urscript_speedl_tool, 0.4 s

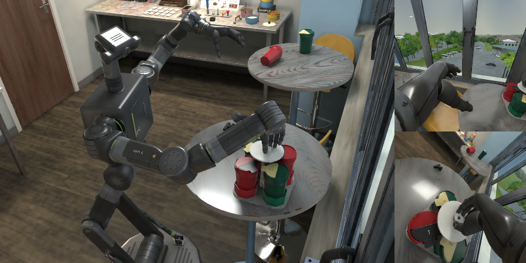R 188 785 978, 0 100 1, 27 -1 96, 21, tips 16 29 124, 21 65 125, 4 65 125, -13 60 122, -27 61 109. L 101 623 1435, 36 69 -63, -92 36 -13, 92, tips 15 7 124, 21 -101 125, 4 -100 125, -13 -101 122, -28 -100 105. Base. Camera 2014, -3 59 81, 100 6 0

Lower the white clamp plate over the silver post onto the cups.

speedl(in_tool([0.001, 0.000, 0.032, -0.01, -0.02, 0.00]), a=5) # right
rq_move(238) # right
set_thumb([0.000, 0.000, 0.000]) # right
set_index([0.000, 0.000, 0.000]) # right
set_middle([0.000, 0.000, 0.000]) # right
set_ring([0.000, 0.000, 0.000]) # right
set_little([0.000, 0.000, 0.000]) # right
speedl(in_tool([-0.001, -0.001, 0.000, 0.00, 0.00, 0.00]), a=5) # left
rq_move(10) # left
set_thumb([0.000, 0.000, 0.000]) # left
set_index([0.000, 0.000, 0.000]) # left
set_middle([0.000, 0.000, 0.000]) # left
set_ring([0.000, 0.000, 0.000]) # left
set_little([0.000, 0.000, 0.000]) # left
set_base([0.000, 0.000, 0.000])
